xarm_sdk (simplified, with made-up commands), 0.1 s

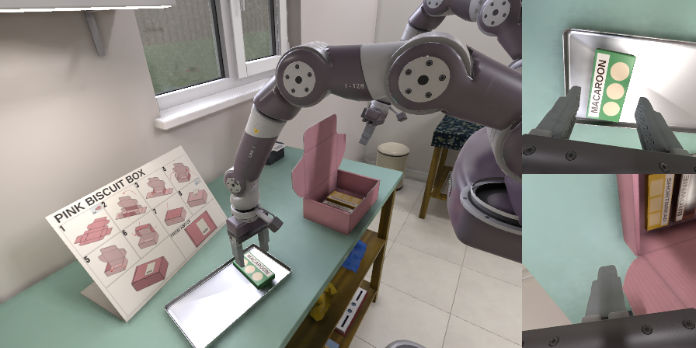R 470 -330 180, 26 20 -95, 1 98 21, 0. L 514 272 74, -1 0 -100, 20 98 0, 69. Base. Camera 115 655 600, 59 -66 -47, -77 -63 -8
right.set_servo_cartesian([470.4, -329.8, 179.6, 167.4, 14.4, 176.5])
right.set_gripper_position(0)
left.set_servo_cartesian([514.2, 271.9, 74.2, -179.9, -0.7, 168.6])
left.set_gripper_position(625)
base.move(0.0, 0.0, 0.0)

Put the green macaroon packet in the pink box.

right.set_servo_cartesian([470.9, -329.8, 179.4, 167.3, 14.3, 176.5])
right.set_gripper_position(17)
left.set_servo_cartesian([518.5, 272.6, 46.0, -180.0, -0.5, 168.6])
